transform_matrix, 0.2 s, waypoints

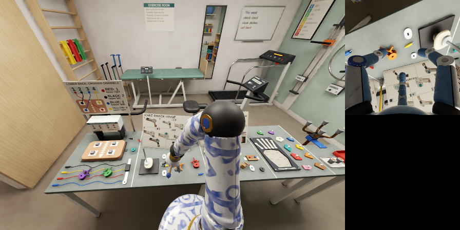R 420 89 148, 28 9 -96, 77 57 28, 76, tips 0 -46 147, 40 23 147, -40 23 147. Base. Camera 26 138 853, 78 -12 -61, -15 -99 0
matrix: -0.568 0.773 0.282 0.420 0.818 0.568 0.091 0.089 -0.090 0.282 -0.955 0.148; gripper: 0.076; thumb: 0.000 -0.046 0.147; index: 0.040 0.023 0.147; middle: -0.040 0.023 0.147
base: 0.000 0.000 0.000

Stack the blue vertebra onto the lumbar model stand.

matrix: -0.865 0.457 0.209 0.404 0.471 0.882 0.018 -0.020 -0.176 0.114 -0.978 0.138
